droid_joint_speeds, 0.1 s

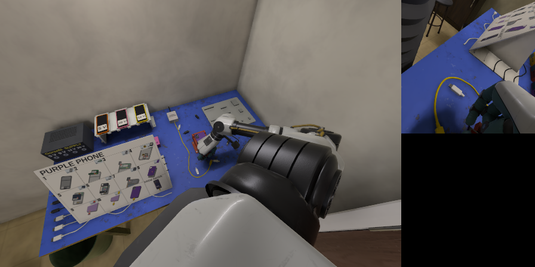R joints -27 54 112 84 -60 -64, 252 -327 32, -6 2 -100, 35 94 0, 2, tips 18 34 106, 19 58 108, 6 45 63, -10 43 56, -22 42 51. Torso joints 444. Base. Head -47 55. Camera 39 -58 736, 39 -41 -82, -73 -68 0

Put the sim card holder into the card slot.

[-0.01, 0.03, -0.01, 0.03, 0.02, -0.02, 1.00, 0.000, 0.000, 0.000, 0.000, 0.000, 0.000, 0.000, 0.000, 0.000, 0.000, 0.000, 0.000, 0.000, 0.000, 0.000, 0.000, 0.000, 0.000, 0.00, 0.00, 0.00]
